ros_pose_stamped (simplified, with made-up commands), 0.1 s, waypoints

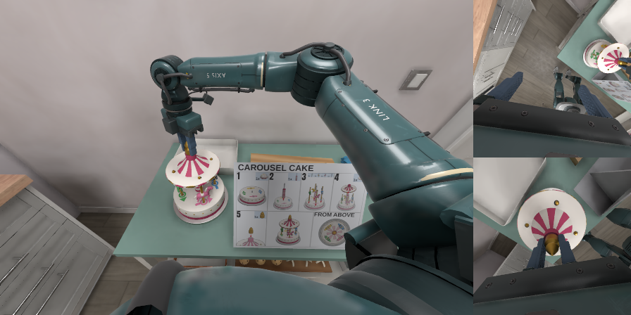R 512 -39 262, 0 0 -100, -87 -49 0, 26. L 457 315 538, 0 0 -100, 0 -100 0, 110. Base. Head -22 41. Camera 107 -32 557, 70 -28 -66, -37 -93 0
right_pose: {position: {x: 0.5125, y: -0.0392, z: 0.2616}, orientation: {x: 0.863, y: -0.504, z: -0.002, w: 0.001}}
right_gripper: {position: 0.0256}
left_pose: {position: {x: 0.4575, y: 0.3153, z: 0.5381}, orientation: {x: -1.000, y: -0.001, z: 0.000, w: 0.000}}
left_gripper: {position: 0.1100}
base: {forward: 0.0000, left: 0.0000, turn_left: 0.000}
head: {pan: -0.383, tilt: 0.716}

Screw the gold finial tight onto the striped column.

right_pose: {position: {x: 0.5123, y: -0.0392, z: 0.2577}, orientation: {x: 0.716, y: -0.698, z: -0.002, w: 0.004}}
right_gripper: {position: 0.0217}
left_pose: {position: {x: 0.4577, y: 0.3153, z: 0.5377}, orientation: {x: -1.000, y: -0.001, z: 0.000, w: 0.000}}
base: {forward: -0.0002, left: 0.0003, turn_left: 0.000}
head: {pan: -0.377, tilt: 0.714}
